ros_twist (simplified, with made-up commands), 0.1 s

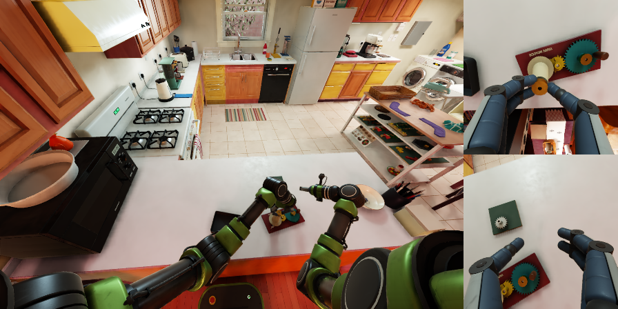R 548 -449 1070, 56 -10 -82, -21 -98 -2, 54, tips 0 -36 146, 12 35 147, -12 35 147. L 447 -263 1040, 0 1 -100, -14 -99 -1, 15, tips 0 17 145, 12 -14 146, -12 -16 146. Base. Camera 130 6 1808, 69 -5 -72, -6 -100 1

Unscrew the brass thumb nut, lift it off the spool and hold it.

right_twist: {linear: {x: 0.000, y: 0.000, z: 0.000}, angular: {x: 0.00, y: 0.00, z: 0.00}}
right_gripper: {position: 0.055}
right_thumb: {thumb_x: 0.000, thumb_y: 0.000, thumb_z: 0.000}
right_index: {index_x: 0.000, index_y: 0.000, index_z: 0.000}
right_middle: {middle_x: 0.000, middle_y: 0.000, middle_z: 0.000}
left_twist: {linear: {x: 0.000, y: 0.000, z: 0.000}, angular: {x: -0.02, y: 0.00, z: 1.67}}
left_gripper: {position: 0.001}
left_thumb: {thumb_x: 0.000, thumb_y: 0.000, thumb_z: 0.000}
left_index: {index_x: 0.000, index_y: 0.000, index_z: 0.000}
left_middle: {middle_x: 0.000, middle_y: 0.000, middle_z: 0.000}
cmd_vel: {linear: {x: 0.000, y: 0.000}, angular: {z: 0.00}}
